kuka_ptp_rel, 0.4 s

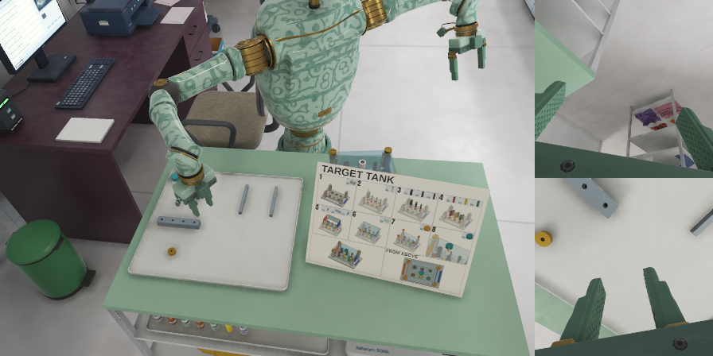R joints 119 88 -109 85 127 -111 17, 403 -595 144, 3 2 -100, -28 96 1, 39. L joints 135 85 -110 127 119 -102 74, 428 378 231, 39 0 -92, 0 100 0, 110. Torso joints 306. Base. Camera 1189 -738 1056, -62 28 -73, 49 87 -8

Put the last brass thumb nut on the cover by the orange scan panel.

R: PTP_REL {A1 -0.45, A2 -6.54, A3 -4.80, A4 -26.39, A5 2.08, A6 4.34, A7 -22.57}
L: PTP_REL {A1 -0.26, A2 -0.02, A3 -0.18, A4 -0.05, A5 -0.39, A6 0.38, A7 -0.18}
SET_torso({t1 1.5})
